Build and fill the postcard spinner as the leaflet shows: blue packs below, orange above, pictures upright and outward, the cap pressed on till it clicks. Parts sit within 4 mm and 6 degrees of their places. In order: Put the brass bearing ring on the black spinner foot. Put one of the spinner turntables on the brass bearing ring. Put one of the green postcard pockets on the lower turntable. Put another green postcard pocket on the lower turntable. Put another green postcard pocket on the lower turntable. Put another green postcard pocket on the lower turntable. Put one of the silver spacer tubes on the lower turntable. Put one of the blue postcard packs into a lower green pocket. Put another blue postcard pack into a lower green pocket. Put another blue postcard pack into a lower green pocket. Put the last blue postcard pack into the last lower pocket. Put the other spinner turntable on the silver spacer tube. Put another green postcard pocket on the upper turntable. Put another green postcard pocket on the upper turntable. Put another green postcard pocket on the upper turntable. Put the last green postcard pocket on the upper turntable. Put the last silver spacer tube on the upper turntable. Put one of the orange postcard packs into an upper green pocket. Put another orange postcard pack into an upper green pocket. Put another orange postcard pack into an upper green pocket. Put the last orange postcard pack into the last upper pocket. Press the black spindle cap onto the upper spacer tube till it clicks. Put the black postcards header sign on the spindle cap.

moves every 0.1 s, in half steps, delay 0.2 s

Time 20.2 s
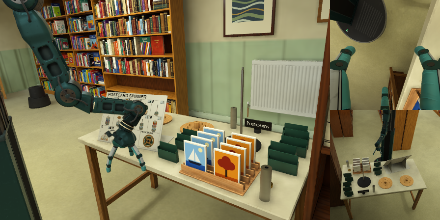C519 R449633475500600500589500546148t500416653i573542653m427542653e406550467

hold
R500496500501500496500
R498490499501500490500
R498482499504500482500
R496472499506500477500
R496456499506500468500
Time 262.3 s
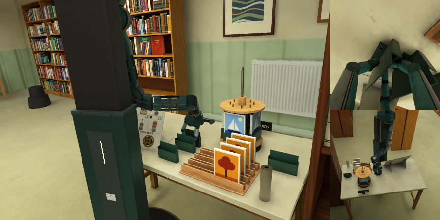C519 R522642542480597516437500422018t500477652i512507650m488507651e458573522

Rt500517493i490494495m514491491
Ri491494495m513491492
Ri492494495m512491492
Ri492493495m512491492
Ri492493495m512490492
R500498500t500517492i492493495m512490492
R500482500i492493495m511489492
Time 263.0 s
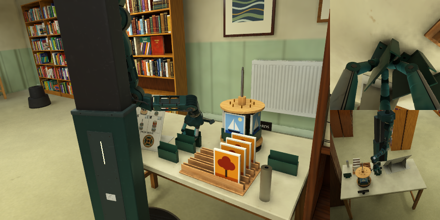C519 R522642542480597516437500422016t500476653i511506650m489506651e458573522

R498462499i493492495m511489492
R498438499498498499500i488493492m515491490
R497420498497496498500
R492414494496492495500
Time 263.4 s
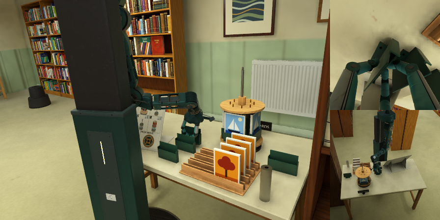C519 R522634542481597516438500422016t500476653i511506650m489506651e456573522

R487420488491484491500
R486432482488474486500
R490446480484464481500
R497462480481454474500
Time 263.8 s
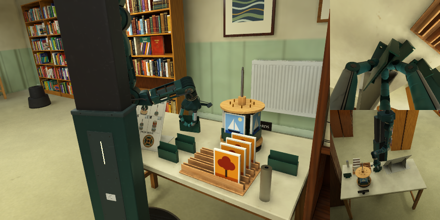C519 R520617539486599508447500415015t500475653i510506649m490506650e453573522

R505472479479448470500
R511478481479446468500
R519478484477444466500
R524476488477444466500
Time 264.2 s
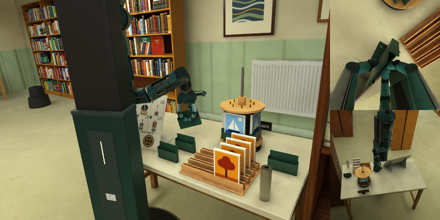C519 R521611535508599492480494402014t500475653i510506648m491505650e450573522

R528472488476446465500
R531468491475446467500
R533464495473446466500
R536460498473446466500
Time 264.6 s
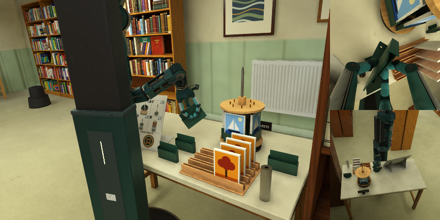C519 R528604532540590484520474405014t500475653i510505648m491505650e448573522

R535456503473448466500
R535452506470448466500
R534450507467448467500
R535448510467446467500
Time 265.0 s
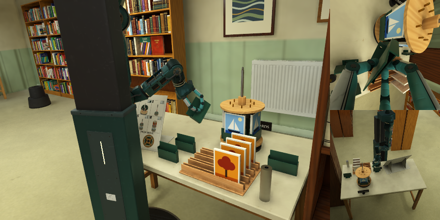C519 R536595532564576486541451423014t500475653i509505648m491505650e447573522

R534448515468448469500
R532448518467448471500
R528450520464448472500
R525452523463446473500
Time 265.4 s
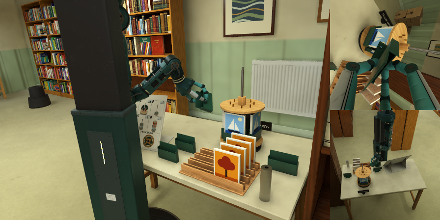C519 R544583536584555501551423461014t500475653i509505648m491505650e449573522

R524454525463446473500
R520458527461448475500
R517462527459448478500
R517466527458448480500
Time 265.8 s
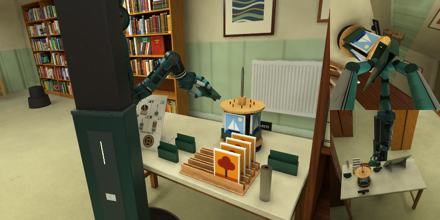C519 R548574541588543519544410498014t500475653i509505648m491505650e453573523

R517470527458448482500
R516476526457448484500
R514480525456450486500
R512486524455450487500
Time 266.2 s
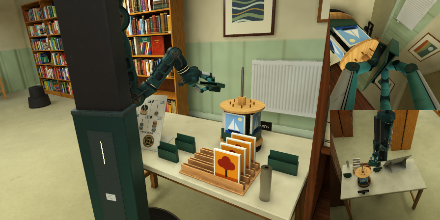C519 R552567548581541541522413544014t500475653i509505648m491505650e460573524

R512490521454450489500
R513494517451450492500
R515496513450450494500
R516500512451452497500
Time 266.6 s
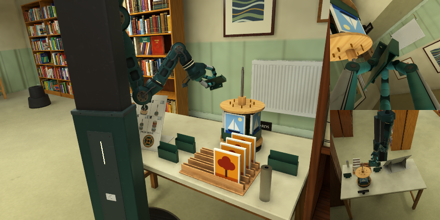C519 R554566552569550552498430571014t500475653i509505648m491505650e469571526

R519502508451452497500
R520504502450452498500
R524506498450454501500
R527508493448454504500
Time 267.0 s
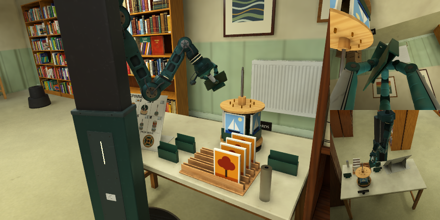C519 R558567553549571551465463586014t500475653i509505648m491505650e479568529

R531510491447454506500
R537514487447456509500
R540520485449460510500
R538532485456464510500
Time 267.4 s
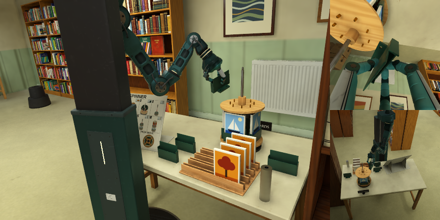C519 R564570551532588536441489580014t500475653i509505648m491505650e489563532

R533542489467472508500
R520542492479484505500
R508534496490492500500
R501520498
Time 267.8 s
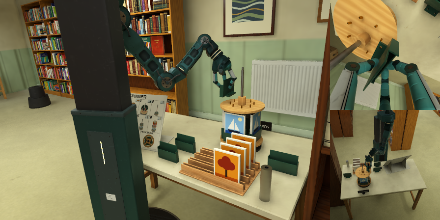C519 R571578548520596518426503567014t500475653i509505648m491505650e494560535

R498508499500500500500
hold
hold
hold
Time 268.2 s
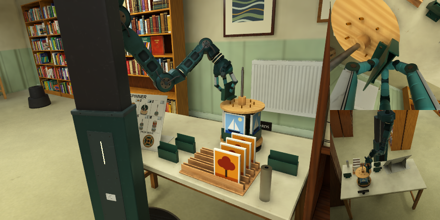C519 R571580548520597517425504566014t500475653i509505648m491505650e493561534

R500504500498502496500
R500508500496502492500
R497510500
R499510502
R500512500
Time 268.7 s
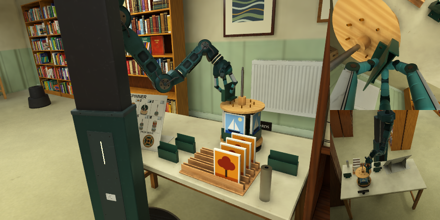C519 R571582548523596515426508567014t500475653i509505648m491505650e490562534

R500512500
R500512500
R500512500
R500512500
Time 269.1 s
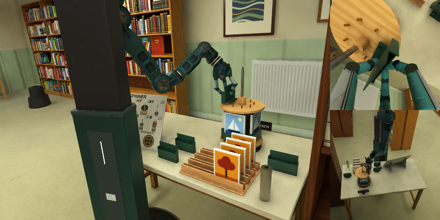C519 R571584548523596515426508567014t500475653i509505648m491505650e489563534

R500510500
R500506500
hold
hold
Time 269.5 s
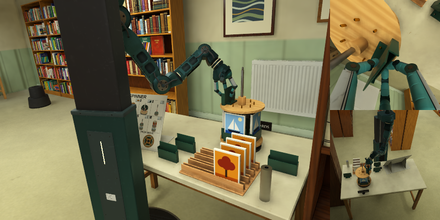C519 R571587548523596515426508567014t500475653i509505648m491505650e489563534

Rt500517493i491495495m512493492
Rt500510496i499499499m503498497
Rt500499499i511507503m489506502
Rt500493500i518511504m482511503
Rt500492500i520511504m480511503
hold
Rt500498500i505503501m495503500
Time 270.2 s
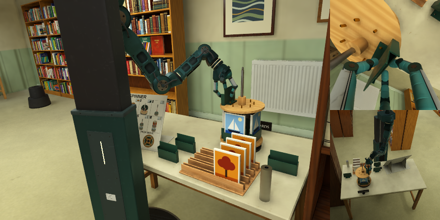C519 R571587548523596515426508567039t500470653i523514652m477513652e488563534

hold
R500496500
R500482500i499499500
R500464500
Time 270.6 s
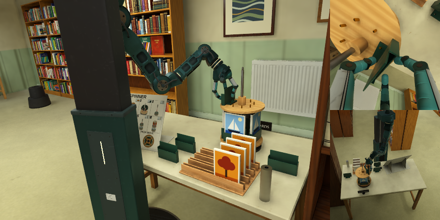C519 R571586548523596515426508567049t500467653i529517653m471517652e489563534

R500442500
R498424499
R496418499
R490426497499498502500
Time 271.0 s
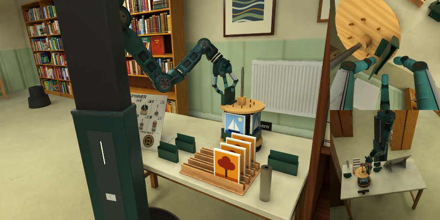C519 R571575548524596515426508567048t500467653i528516653m471517652e493560535

R464452492495494504500
R437482484491488509500
R410510477489482512500
R394530473489478512500
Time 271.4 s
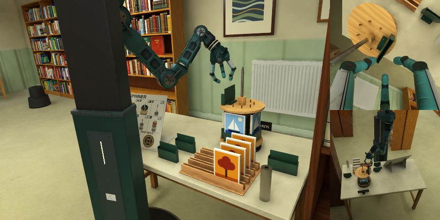C519 R564565546521597512423508563048t500467653i528516653m471517652e496559536

R386546470489476512500
R386554470490476510500
R391562471491474509500
R395568471493470507500
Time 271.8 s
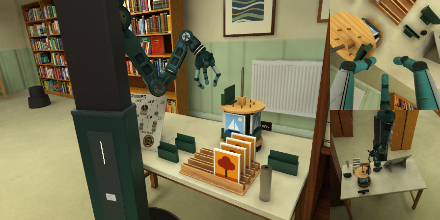C519 R541573540512599508413507549048t500467653i528516653m471517652e479568531

R402574472491464509500
R411578473490462510500
R438580477492468511500
R463578483493476510500
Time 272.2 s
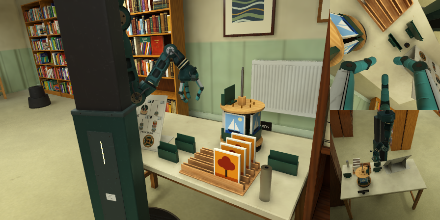C519 R520588534505600503403504526048t500467653i528516653m471517652e451573523

R485562490
R497544498499496502500
R502522501
R500508500
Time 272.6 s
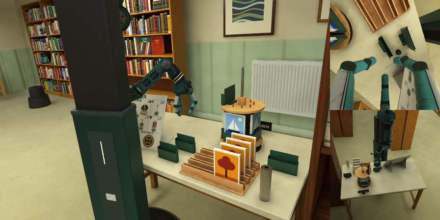C519 R514601531500600500401500515048t500467653i528516653m471517652e440573520

hold
hold
hold
R500508500e500510500
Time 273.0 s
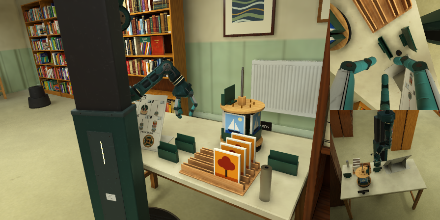C519 R514602531500600500401500515048t500467653i528516653m471517652e439573519

R500524500e500526500
R500540500e498540499
R500552500e496544499
R500552500e496544499
R500548500e497542500
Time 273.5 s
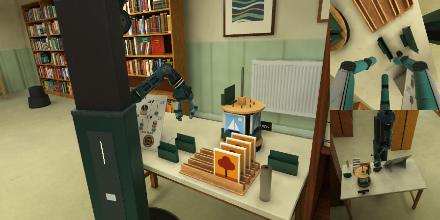C519 R514609531500600500401500515048t500467653i528516653m471517652e439580519

R500542500e500542500
R500542500e500542500
R500534500e503544500
R500520500e506536502
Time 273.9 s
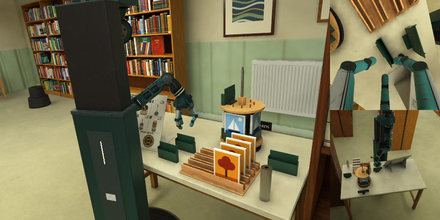C519 R514620531500600500401500515048t500467653i528516653m471517652e438589519

hold
R502500501
hold
hold
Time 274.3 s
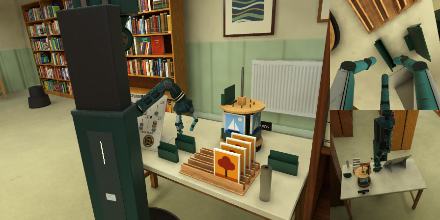C519 R515622531500600500401500515048t500467653i528516653m471517652e439593519

R500504500
R500514497
R501528496
R502546497
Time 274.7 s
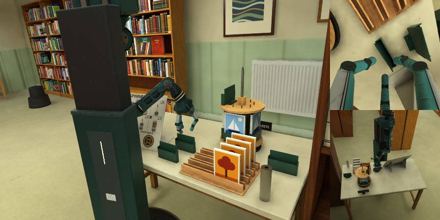C519 R515623531500600500401500515048t500467653i528516653m471517652e439593519

R501560498
R500562500
R500556500t500503500i497499500m502499500
R500546500t500503499i497498499
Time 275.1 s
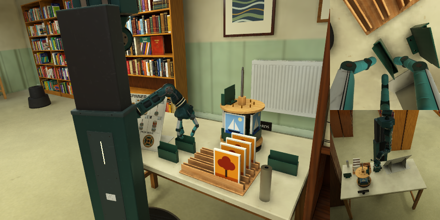C519 R515635531499600500401499515048t500467653i528516653m471517652e435592519

R500536500t500508498i491495497m509495497
R500524500t500501500i499500500m501500500
R500514500t500504499i495497498m505497498
R500506500t500498501i503502502m498501502
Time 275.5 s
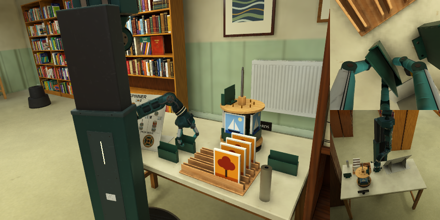C519 R515642531500600500401500515038t500473651i523513651m476514651e434592518

hold
hold
hold
Rt500502500i497498500m503498500
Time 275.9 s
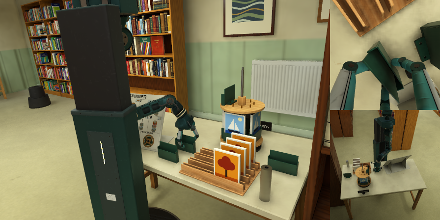C519 R515643531500600500401500515041t500472652i525514653m475515653e434592518

R500502500t500505500i495497500m505497500
hold
Rt500505500i495497500m505497500
Rt500505500i495497499m505497499
Ri495497499m505497499
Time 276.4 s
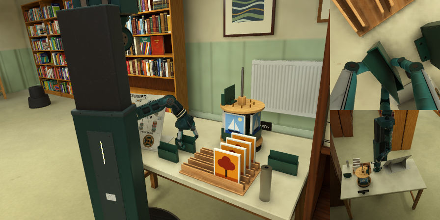C519 R515644531500600500401500515030t500477652i520512653m480512653e433592518

Rt500505500i499500499m501499499
Rt500505500
Rt500506500
Rt500503499i494497498m504498499
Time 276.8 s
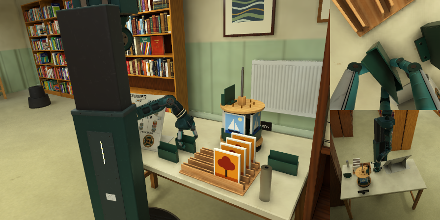C519 R515644531500600500401500515026t500480653i520511653m482511653e433592518

Rt500507496i486492494m511494495
Rt500512493i479488489m518490491
R500498500t500514492i478488488m518490490
R500482500t500513493i479488489
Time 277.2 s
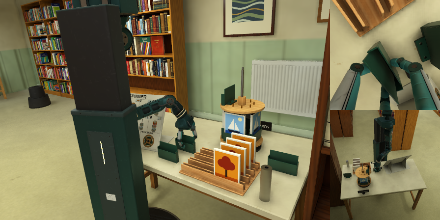C519 R515644531500600500401500515020t500484652i520511653m486508651e433592518

R500464500
R504444508503504500500
R510432517510508500500t500510495
R521424540523520499500
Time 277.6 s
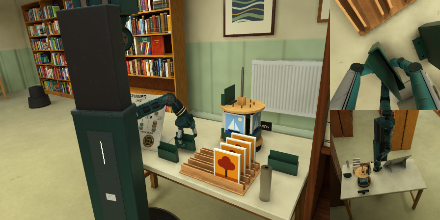C519 R515639531500600500401500515017t500487650i520512653m489507650e435592518

R531422559534530500500
R540424575543538502500
R547426583548544502500
R552428582549548503500
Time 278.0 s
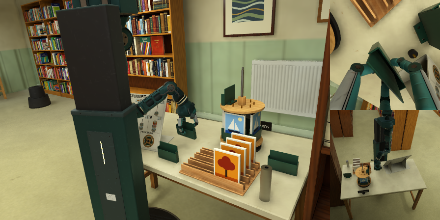C519 R521621543503597523406495534016t500487650i521512653m489506650e446594521

R554430578550548506500
R559432572550548509500
R565432567550548509500
R570432560547548509500
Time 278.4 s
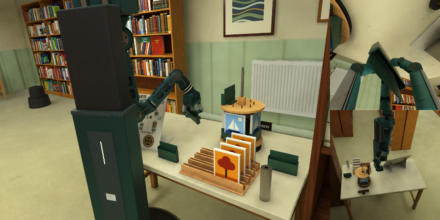C519 R531608559512586550421478557016t500487650i521512653m489506650e461593525

R572432554546550511500
R578432546545550513500
R582432540545550513500
R587434530544552514500
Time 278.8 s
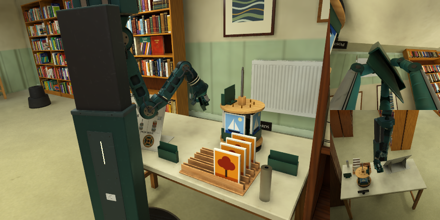C519 R546593572528566569447451569016t500487650i521512653m489506650e476589530

R590436523543552516500
R591438514541552515500
R594440506541554515500
R594442499541554515500
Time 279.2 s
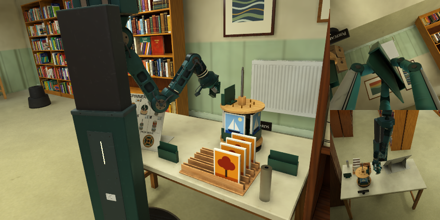C519 R566579578549548573479425563016t500487650i521512653m489506650e490583534

R595444492543554516500
R593448483542554518500
R594452476540554516500
R590456471540552516500
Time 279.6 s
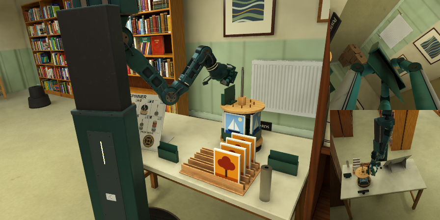C519 R589565576574533559513407536016t500487650i521512653m489506650e502575536

R586462463542552518500
R580466457540554519500
R577472452540554519500
R570476447540552519500
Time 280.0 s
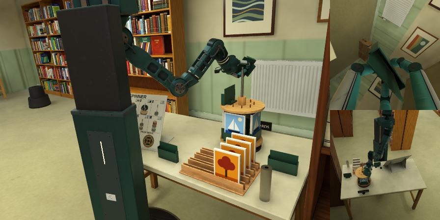C519 R606558569587529540530405504016t500487650i521512653m489506650e512565536

R564482442539552521500
R556488439539552521500
R550494437541552522500
R540500438540550524500
